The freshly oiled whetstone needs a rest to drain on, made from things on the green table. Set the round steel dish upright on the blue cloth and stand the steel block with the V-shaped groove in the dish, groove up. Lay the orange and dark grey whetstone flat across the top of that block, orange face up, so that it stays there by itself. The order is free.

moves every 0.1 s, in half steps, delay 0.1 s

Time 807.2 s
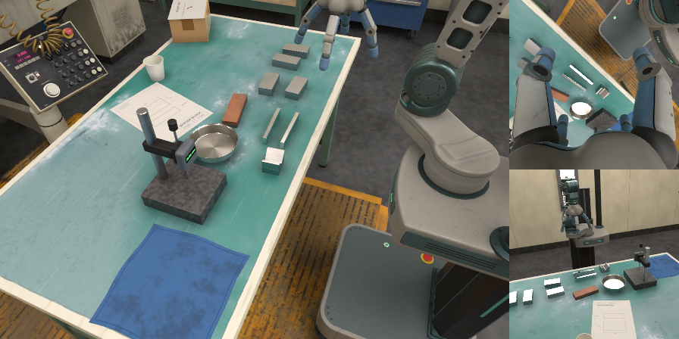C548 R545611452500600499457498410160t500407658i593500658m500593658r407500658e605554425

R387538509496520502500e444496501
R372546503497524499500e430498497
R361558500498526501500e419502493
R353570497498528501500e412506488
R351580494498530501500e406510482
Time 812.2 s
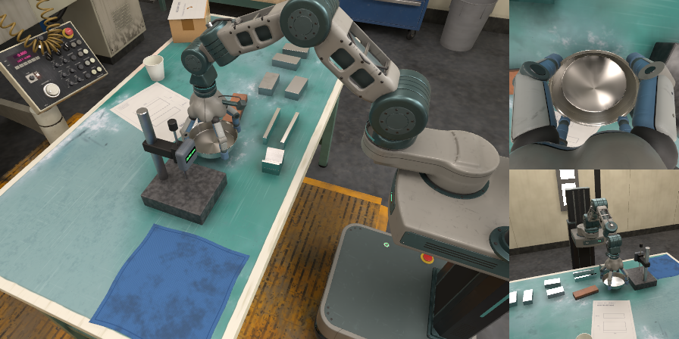C548 R465673443500600500412500453142t500420659i582500659m500581659r417500659e520578422

R552430461
R569456447
R579480440
R579494432
R575498424
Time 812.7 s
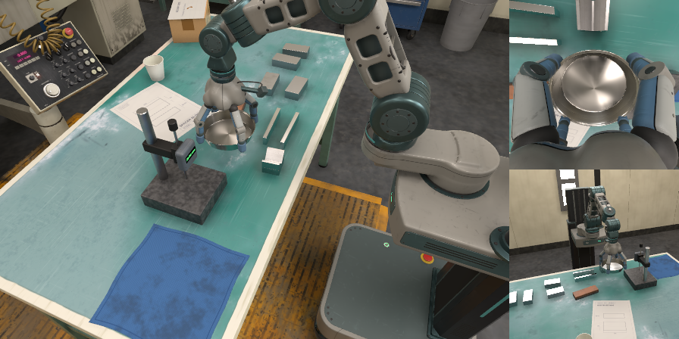C548 R480658432499600500412499453142t500420659i582500659m500581659r417500659e535562412

R562500412
R548502404
R532502399
R518502395
R500502394
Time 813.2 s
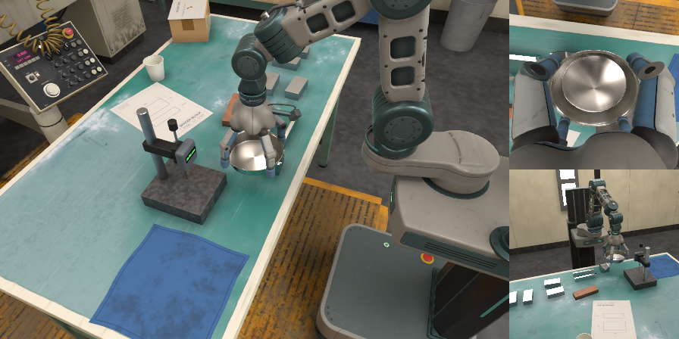C548 R496657408499600500412499453142t500420659i582500659m500581659r417500659e550555398

R482500394
R465500396
R452500398
R443500403
R436500410
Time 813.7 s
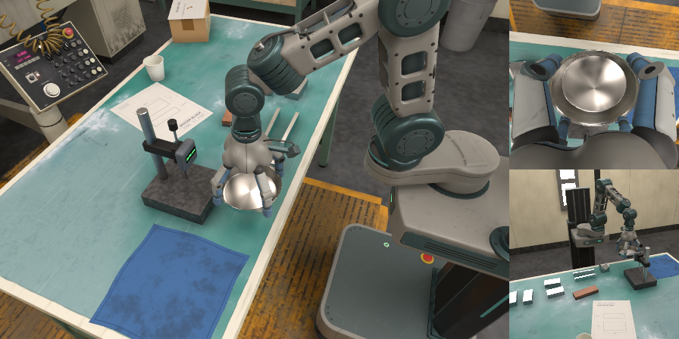C548 R491658380500600500412500453142t500420659i582500659m500581659r417500659e546556385

R429500413
R425500415
R423502416
R422506419
R423514421
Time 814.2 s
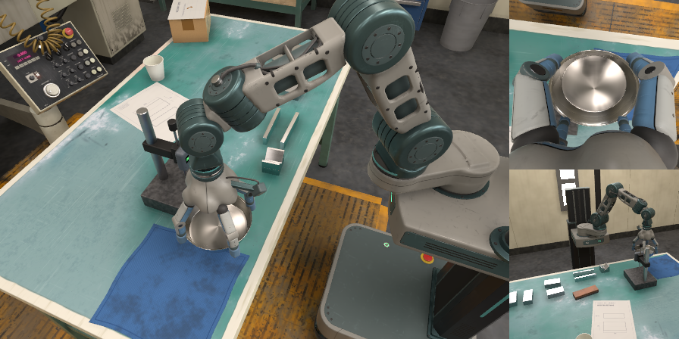C548 R473658356501600500412501453142t500420659i582500659m500581659r417500659e531564373

R426522426
R442532443
R457540462
R473538480
R486530491
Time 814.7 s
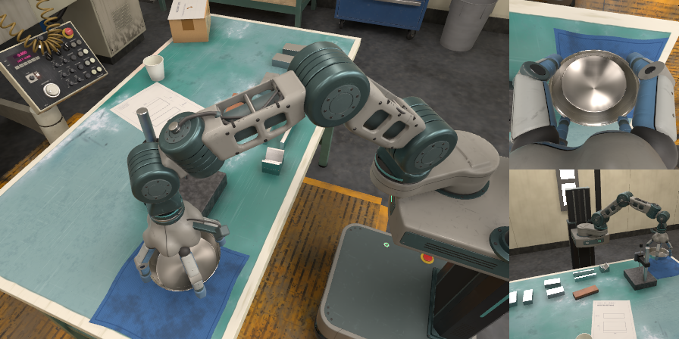C548 R458665340501600500412501453142t500420659i582500659m500581659r417500659e517579363

R495516498
hold
hold
hold
R495512498
